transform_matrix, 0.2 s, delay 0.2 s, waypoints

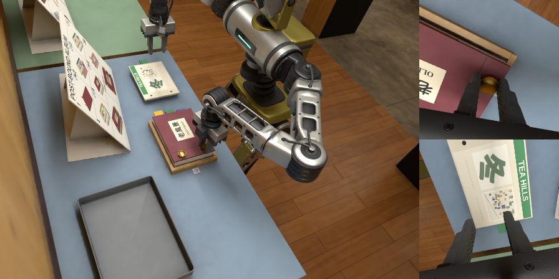R 307 -239 141, 0 0 -100, 100 -6 0, 40. L 322 185 69, 0 0 -100, -17 98 0, 23. Base. Camera 759 708 906, -42 -49 -76, -86 49 16
right matrix: 0.060 0.998 -0.001 0.307 0.998 -0.060 0.003 -0.239 0.003 -0.001 -1.000 0.141; gripper: 0.040
left matrix: -0.985 -0.173 -0.003 0.322 -0.173 0.985 0.000 0.185 0.003 0.001 -1.000 0.069; gripper: 0.023
base: 0.000 0.000 0.000

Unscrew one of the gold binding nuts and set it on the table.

right matrix: 0.057 0.998 -0.002 0.307 0.998 -0.057 -0.001 -0.238 -0.001 -0.002 -1.000 0.141
left matrix: -0.544 -0.839 -0.003 0.322 -0.839 0.544 -0.003 0.185 0.004 0.001 -1.000 0.069; gripper: 0.016
base: -0.001 0.000 0.000
